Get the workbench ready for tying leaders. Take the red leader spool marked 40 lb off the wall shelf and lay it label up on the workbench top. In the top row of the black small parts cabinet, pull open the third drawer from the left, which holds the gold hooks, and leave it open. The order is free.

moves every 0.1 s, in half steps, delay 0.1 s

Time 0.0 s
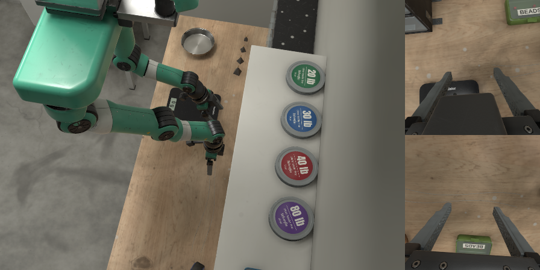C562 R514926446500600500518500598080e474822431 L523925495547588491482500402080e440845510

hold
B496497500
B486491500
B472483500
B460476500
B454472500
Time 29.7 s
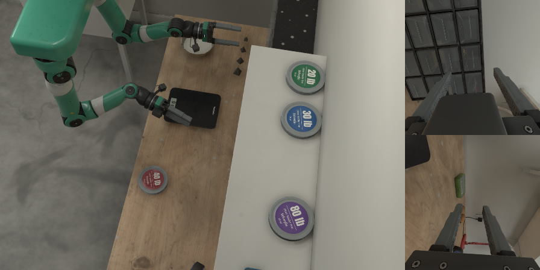C562 R494912482588521457519402491038e383906487 L544883562598500483500400500080e425903584

L606498472
L606498474500502502500
L596498477
L585498480500502502460
L567498486500500500472
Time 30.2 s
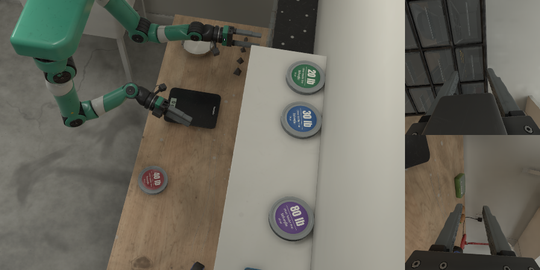C562 R494912482588521457518402491038e383906487 L564883557598500482500400500047e442895580

L549500489
L530500493
L516500497
hold
hold
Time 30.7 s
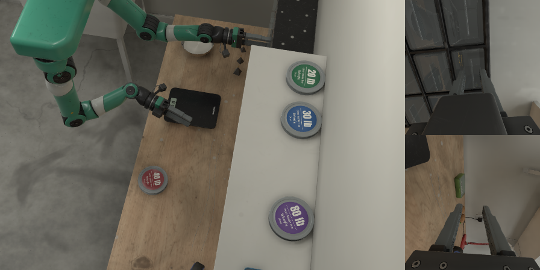C562 R494912482588521457519402491038e383906487 L572883556598500482500400500026e451890578

hold
hold
L500500500500500500474
hold
hold
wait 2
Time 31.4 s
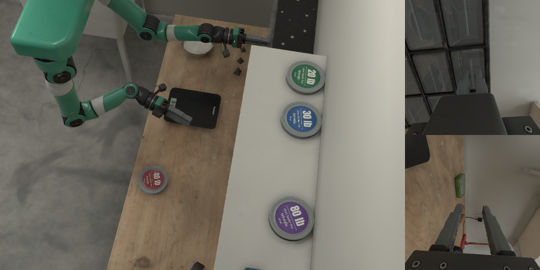C562 R494912482588521457519402491038e383906487 L572883556598500482500400500003e451889578

hold
L494498503
L486500503
L472500507500500500500
L459500508
L443498511
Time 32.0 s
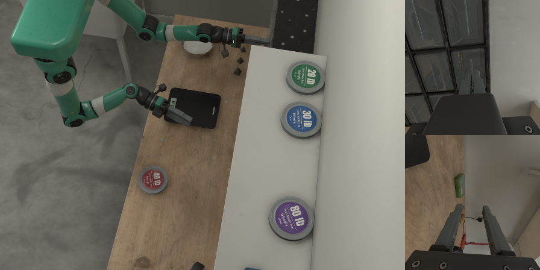C562 R494912482588521457519402491038e383906487 L570883556598500482500400500003e450890578

L431498512
L423498515
L417498516
L419498516
L427498513
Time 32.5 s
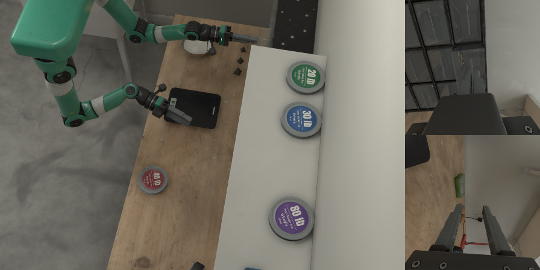C562 R494912482588521457519402491038e383906487 L557883558598500482500400500003e438898581

L439498512
L451498509
L465498507
hold
hold
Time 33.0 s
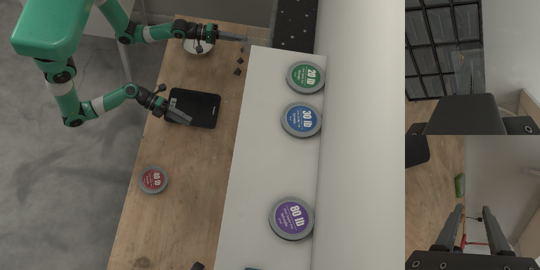C562 R494912482588521457519402491038e383906487 L545883560598500482500400500003e428902583

hold
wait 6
L500496500500500500524
hold
hold
hold
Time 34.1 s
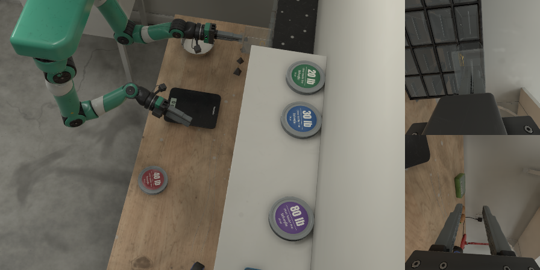C562 R494912482588521457519402491038e383906487 L544883561598500482500400500005e427902583

L500504500
hold
L490502503
L470500505
L449500509
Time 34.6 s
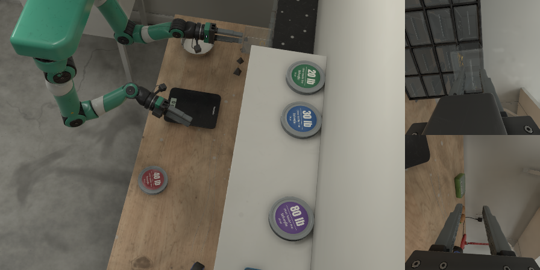C562 R494912482588521457519402491038e383906487 L544883561598500482500400500027e426902583

L431500512
L427500513
L431500512
L447500509
hold
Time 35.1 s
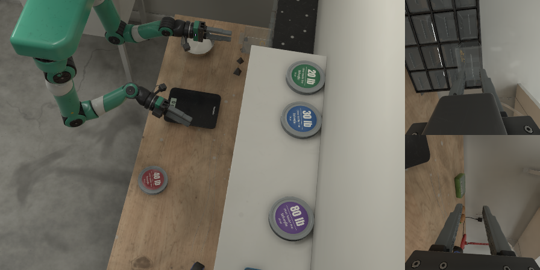C562 R494912482588521457519402491038e383906487 L532883563598501482500400500027e416905585

hold
hold
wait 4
L500502500
hold
hold
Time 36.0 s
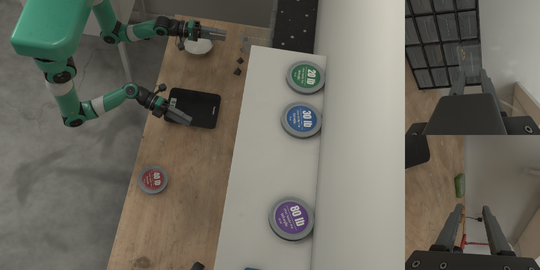C562 R494912482588521457519402491038e383906487 L528883563598500482500400500027e412905586

hold
hold
hold
hold
hold
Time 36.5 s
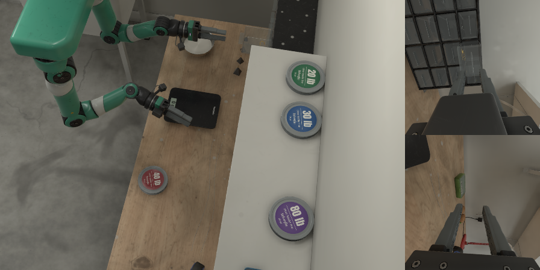C562 R494912482588521457519402491038e383906487 L528883563598500482500400500027e412905586

hold
hold
hold
hold
hold
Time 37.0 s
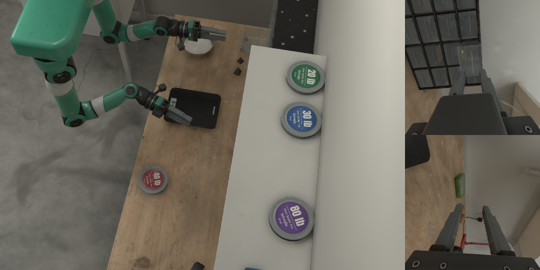C562 R494912482588521457519402491038e383906487 L528883563598500482500400500027e412905586

done
